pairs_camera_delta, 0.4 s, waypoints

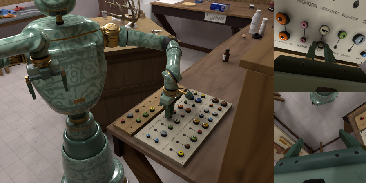R -342 0 872, 3 84 54, 89 -26 36, 110. L 154 109 1066, 2 84 54, -63 44 -65, 25. Base. Camera 699, -3 -84 -54

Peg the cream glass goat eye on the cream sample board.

R: position x=+0 y=+0 z=+0 | L: position x=+1 y=+9 z=+5 rotation rx=-0.1 ry=+0.1 rz=+0.0 grip=-25 | base forward=+0 left=+0 turn_left=+0.0
